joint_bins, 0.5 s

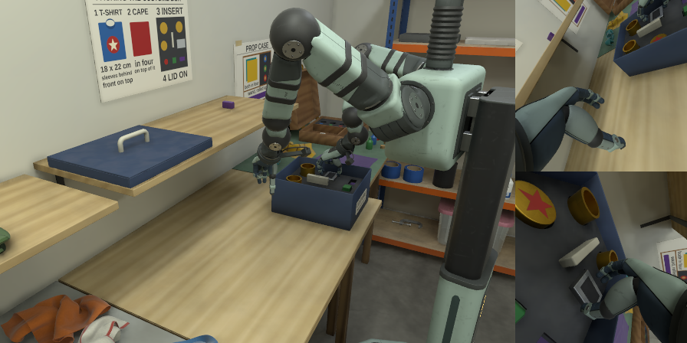R joints 106 12 35 126 59 51 6, 418 -178 115, 6 -29 -95, 98 17 1, 50, tips 12 8 104, 20 70 105, 5 70 106, -9 34 55. L joints 150 43 -6 136 -1 13 -68, 399 242 221, 0 0 -100, -84 54 0, 66, tips 13 1 105, 20 -78 105, 5 -79 105, -8 -34 55. Torso joints 841. Base. Camera -215 1062 693, 57 -72 -39, -79 -62 0

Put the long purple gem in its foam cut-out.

147 131 133 142 135 116 134 159 128 128 128 128 128 128 128 128 128 128 128 128 128 128 128 128 128 128 128 211 128 128 128 128 128 128 128 128 128 128 128 128 128 128 128 128
